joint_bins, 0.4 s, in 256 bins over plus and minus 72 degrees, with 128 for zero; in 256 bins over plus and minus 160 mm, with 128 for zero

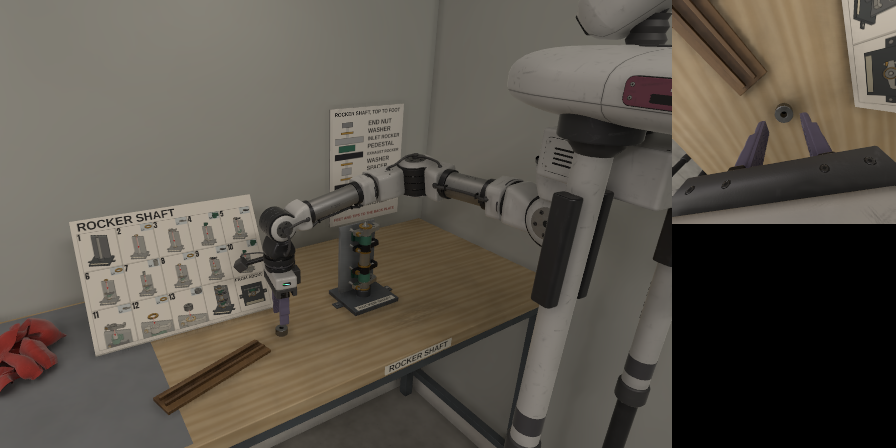R joints -7 91 -101 89 -89 79 10, 595 433 56, 0 1 -100, 100 -7 0, 44. Torso joints 687. Base. Camera -278 735 654, 83 -42 -38, -45 -89 1

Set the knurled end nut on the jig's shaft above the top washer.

127 124 124 126 124 124 128 103 128 128 128 128
